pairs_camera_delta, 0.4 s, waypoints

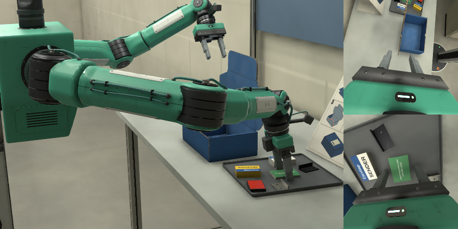R 323 163 1570, 21 93 29, 16 26 -95, 74. L 161 -217 1984, 23 91 -36, -95 12 -29, 50. Base. Camera 602, -3 -96 -27

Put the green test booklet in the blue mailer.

R: position x=+0 y=+1 z=+0 rotation rx=+0.1 ry=+0.0 rz=-0.2 grip=-39 | L: position x=+0 y=+0 z=+0 | base forward=+0 left=+0 turn_left=+0.0
